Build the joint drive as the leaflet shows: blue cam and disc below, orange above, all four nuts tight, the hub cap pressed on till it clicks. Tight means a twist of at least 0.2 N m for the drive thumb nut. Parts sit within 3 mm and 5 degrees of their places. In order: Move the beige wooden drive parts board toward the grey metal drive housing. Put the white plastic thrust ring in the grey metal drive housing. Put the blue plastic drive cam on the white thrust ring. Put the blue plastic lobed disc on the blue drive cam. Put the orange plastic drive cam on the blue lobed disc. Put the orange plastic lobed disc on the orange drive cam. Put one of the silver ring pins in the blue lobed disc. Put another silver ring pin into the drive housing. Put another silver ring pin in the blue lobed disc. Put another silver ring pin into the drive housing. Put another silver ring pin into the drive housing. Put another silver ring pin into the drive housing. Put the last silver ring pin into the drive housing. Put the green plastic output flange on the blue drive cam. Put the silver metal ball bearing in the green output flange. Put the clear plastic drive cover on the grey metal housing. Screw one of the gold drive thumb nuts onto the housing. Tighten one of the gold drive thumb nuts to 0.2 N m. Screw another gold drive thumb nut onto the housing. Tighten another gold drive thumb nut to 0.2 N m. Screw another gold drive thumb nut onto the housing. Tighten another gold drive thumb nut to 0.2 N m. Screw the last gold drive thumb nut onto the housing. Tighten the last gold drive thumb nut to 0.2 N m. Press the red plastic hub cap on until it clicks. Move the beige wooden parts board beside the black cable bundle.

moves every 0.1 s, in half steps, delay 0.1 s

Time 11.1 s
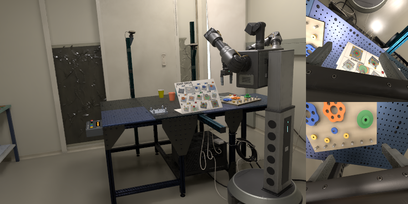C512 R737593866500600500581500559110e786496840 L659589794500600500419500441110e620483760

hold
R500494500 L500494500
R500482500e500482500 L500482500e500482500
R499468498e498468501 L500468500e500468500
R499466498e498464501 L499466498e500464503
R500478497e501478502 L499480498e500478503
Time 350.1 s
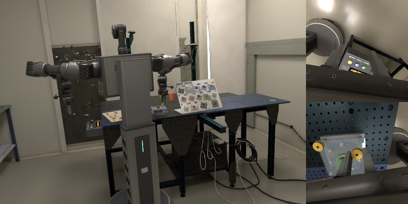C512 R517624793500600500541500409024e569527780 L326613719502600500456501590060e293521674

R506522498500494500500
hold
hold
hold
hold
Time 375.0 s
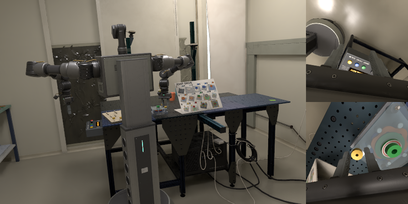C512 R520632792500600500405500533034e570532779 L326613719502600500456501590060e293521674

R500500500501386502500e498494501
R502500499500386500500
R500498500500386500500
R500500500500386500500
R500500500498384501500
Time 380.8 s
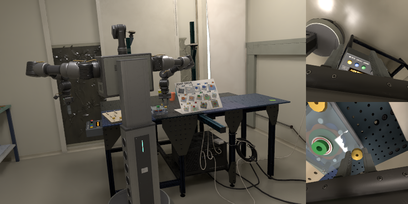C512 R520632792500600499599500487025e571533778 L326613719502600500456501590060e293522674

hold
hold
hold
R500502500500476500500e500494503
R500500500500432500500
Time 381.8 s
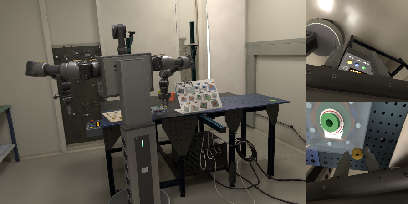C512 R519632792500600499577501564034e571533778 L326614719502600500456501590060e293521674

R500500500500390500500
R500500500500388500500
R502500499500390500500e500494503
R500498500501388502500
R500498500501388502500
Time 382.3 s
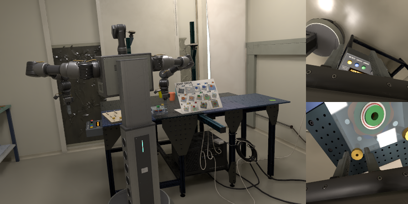C512 R520632792500600499486501599034e570532778 L326614719502600500456501590060e293522674

R500500500500388500500
R500500500500388500500
R500500500500390500500e500494503
R500500500501390502500
R500500500501390502500
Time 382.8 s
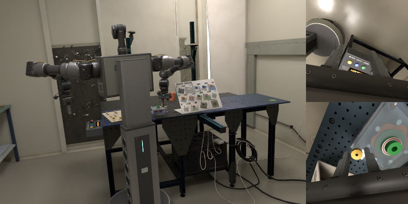C512 R520631792500600499408500540034e570532778 L326613719502600500456501590060e293522674

R500500500500390500500
R500498500500388500500e497498502
R500500500500388500500
R500500500501412502500
R500500500500454500500
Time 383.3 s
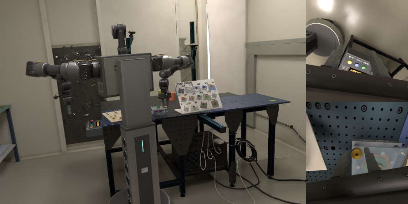C512 R519631792500600500417500444034e570532779 L326613719502600500456501590060e293521674

hold
hold
hold
R500500500500502500480
hold
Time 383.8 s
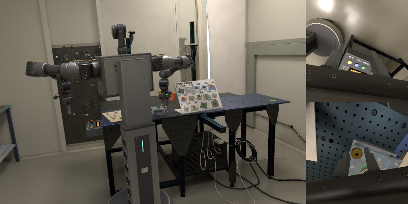C512 R519631792500600500430500428034e570532779 L326614719502600500456501590060e293521674

hold
hold
hold
hold
R499500498500524500500
R499500498500568500500e501496502
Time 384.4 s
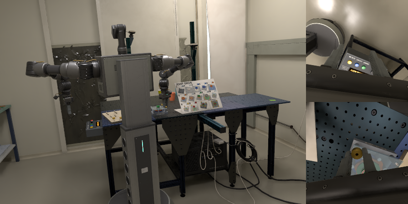C512 R519632792500600500429500430025e570532779 L326613719502600500456501590060e293521674

R499500498500602500500
R499500498500614500500
R499500498500616500500
R499500498500616500500e500500500
R499500498500616500500
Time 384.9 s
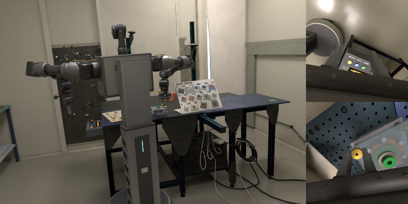C512 R520632792500600500401500515025e570532778 L326613719502600500456501590060e293522674

R499500498500616500500
R499500498500616500500
R499500498500616500500e497498502
R497500500498616501500
R497500500498616501500
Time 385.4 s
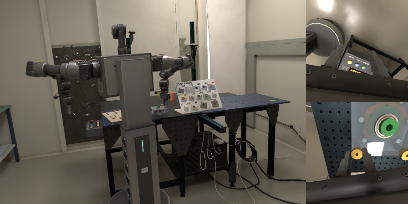C512 R520632792500600500464500593025e571532778 L326613719502600500456501590060e293521674

R497500500499616498500
R497500500499616498500
R497500500500616500500e498500501
R497500500500616500500
R500500500500600500500
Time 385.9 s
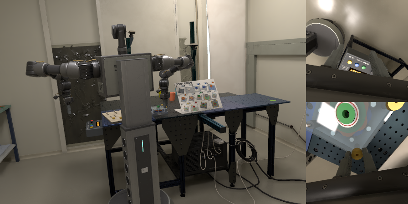C512 R519632792500600500562500578026e571533778 L326613719502600500456501590060e293521674

R500500497498568501500
R500500497498548501500
R499500498500542500500
R499500498500540500500
R499500498500538500500e495496503
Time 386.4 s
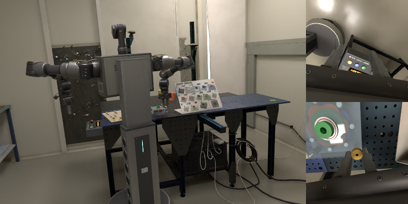C512 R520632792500600500594500533025e571533778 L326613719502600500456501590060e293521674

R499498498500528500500
R498498501500514500500
hold
hold
R498498501500502500514
R498498501500502500509
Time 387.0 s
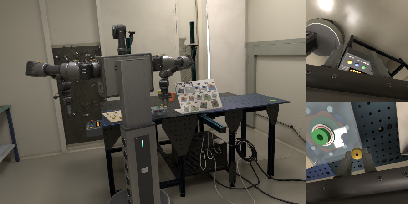C512 R520632791500600499598500517025e571533778 L326613719502600500456501590060e293522674

hold
hold
hold
hold
R502502499500492500500
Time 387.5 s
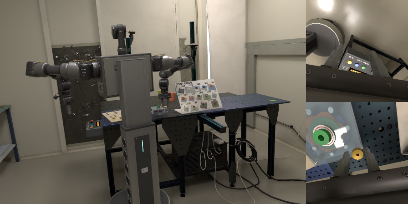C512 R519631792500600500599500517034e570533778 L326613719502600500456501590060e293522674

R502500499500456500500
R500500500500416500500
R500498500501394502500
R500500500501390502500
R502500499500390500500e497496502
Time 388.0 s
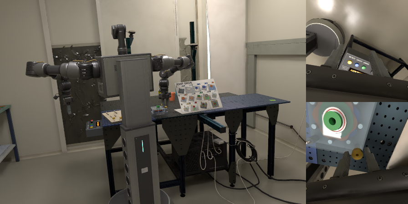C512 R519631792500600500571500570034e571533778 L326614719502600500456501590060e293522674

R500500500500398500500
R498500501500436500500
R500500500500474500500
hold
hold
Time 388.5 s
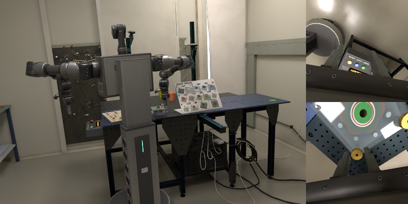C512 R519632792500600500520500598034e571532778 L326614719502600500456501590060e293521674

hold
R499500498500502500480
hold
hold
hold
R500500500500524500500
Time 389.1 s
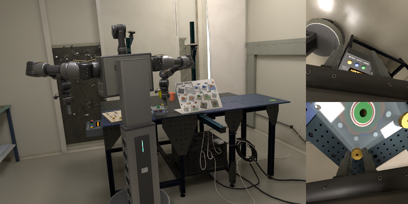C512 R519632792500600500520500598025e571532778 L326613719502600500456501590060e293521674

R500500500500566500500
R500500500500598500500e498498501
R500500500500496500500
hold
hold
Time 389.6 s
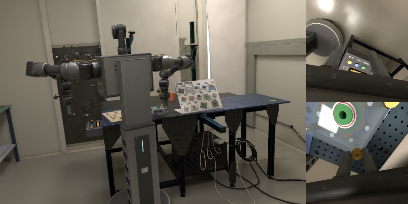C512 R519632792500600500549500587026e571532778 L326614719502600500456501590060e293522674

hold
hold
R500500500500500500515
R500500500500500500511
hold
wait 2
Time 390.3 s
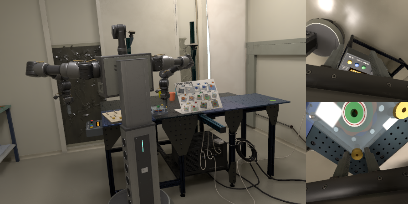C512 R519632792500600500538500592036e570532778 L326613719502600500456501590060e293522674

R499486498
R496470498500498500500
R471458491500484500500
R438456482500466500500
R410468473502452499500
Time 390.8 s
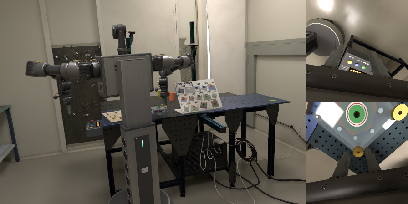C512 R517626791499600500534500594036e570531779 L326613719502600500456501590060e293522674

R392486469502444499500
R386498468499440498500
R385500466497438500500
R387502465498438501500e357488562
R387500465500438500500e345480551
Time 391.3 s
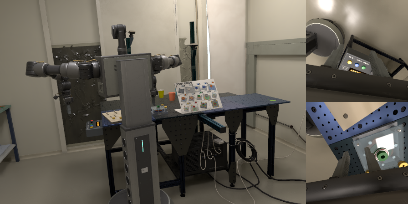C512 R490622784501600500485500599036e543530797 L326614719502600500456501590060e293522674

R387498465500438500500e347488537
R387500465500440500500e356498521
R385500466498440501500
R387500465498440501500
R388500467501440502500
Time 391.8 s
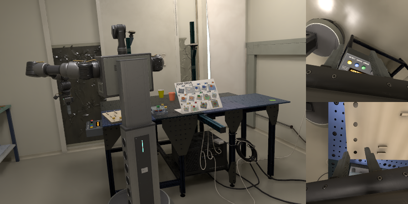C512 R460622775501600500434500575036e504528806 L326614719502600500456501590060e293521674

R388500467501440502500
R388500467500440500500e385498473 Le500500500
R392504466500442500500e389498468
R409516472498450501500e411506468
R432530480500462503500e437520474
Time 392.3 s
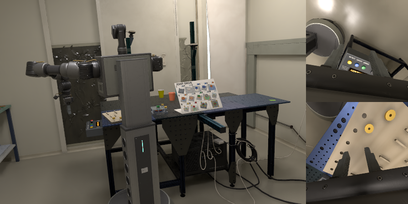C512 R430623767501600500405501530036e472529801 L326614719502600500456501590060e293522674

R460534489501478502500e463528482
R485532496501490502500e484524492
R497520500e495516496
R500508500
hold
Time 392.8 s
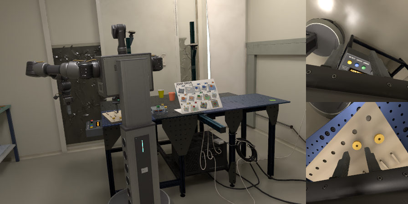C512 R420630764500600500401500510036e462534797 L326614719502600500456501590060e293521674

R500500500
hold
R500504500
R502518499
R502534499499500498500
R500548500
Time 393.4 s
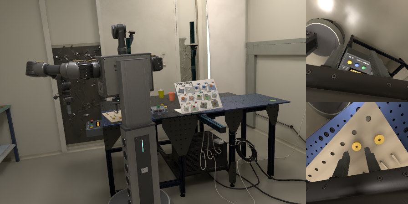C512 R420632763500600500401500511036e462535797 L326613719502600500456501590060e293521674

R500550500
R502538499
R502522499
R502510499
hold
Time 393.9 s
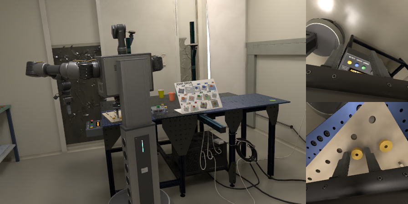C512 R420642763501600500401501511036e462544796 L326614719502600500456501590060e293521674

hold
R500500500500500500478
hold
hold
hold
R500498500
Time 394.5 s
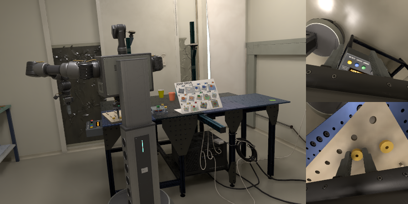C512 R420643763501600500401501511025e462544796 L326614719502600500456501590060e293521674

R500492500501500502500
R500482500
R500470500
R500460500
R501446502
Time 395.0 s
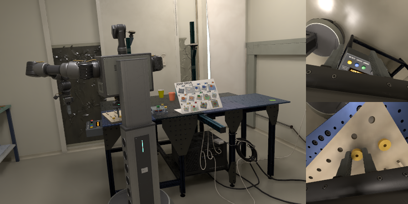C512 R420639763500600500401500511025e462542796 L326614719502600500456501590060e293521674

R505438504500496500500
R519432513500482500500e522438514 Le500498500
R538438529500462500500e545438522
R564462548499434498500e572454530
R584484563499414498500e598468534
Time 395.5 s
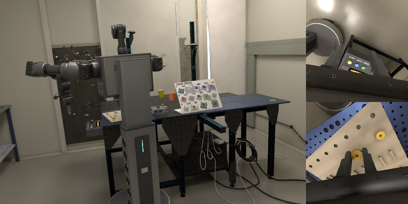C512 R424623766499600501400499497025e467528799 L326614719502600500456501590060e293521674

R594496573500404500500
R595502572500402500500
R595500572500400500500
R595498572500400500500
R597500571500400500500e612484499
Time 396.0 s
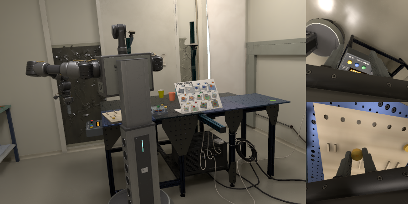C512 R448622784499600500436500423025e496522806 L326614719502600500456501590060e293521674

R595500572502400499500e606480494
R596500574502400499500e604486488
R593500572500402500500e601498483
R585506565500408500500e589512481
R576512559502418499500e573514482
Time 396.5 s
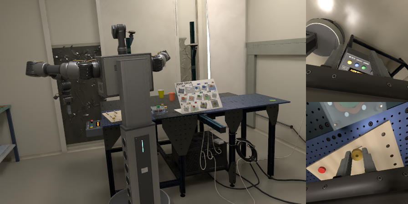C512 R473622803499600500520500402025e525520804 L326614719502600500456501590060e293521674

R557524543502440499500e550524487
R537532528500460500500e533534491
R516532513500480500500
R503522505
R500512500
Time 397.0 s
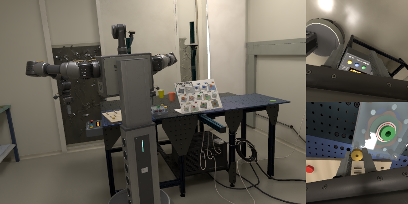C512 R486628813499600500563500422025e537526800 L326613719502600500456501590060e293521674

hold
hold
R499498498500498500500
R497502500
R496506501
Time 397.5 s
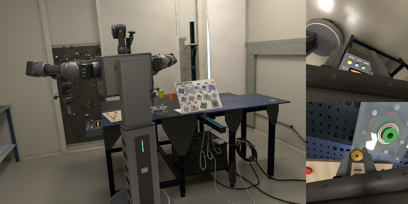C512 R486630813500600500564500423025e536527800 L326613719502600500456501590060e293521674

R497510500
R499510498
R500508500
hold
hold
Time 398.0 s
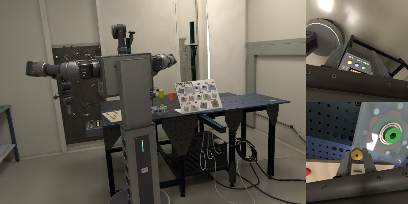C512 R486632813500600500564500423025e535528801 L326613719502600500456501590060e293521674

hold
R500500500500546500500
R500500500500592500500
R500500500500612500500
R500500500500614500500e500512500
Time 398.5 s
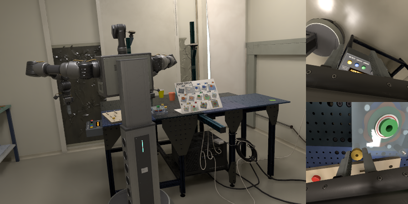C512 R486632813500600500537500407025e536530801 L326614719502600500456501590060e293521674

R500500500500614500500
R500500500499612498500
R500500497499614498500
R500500497500616500500e502510499
R500500497500614500500
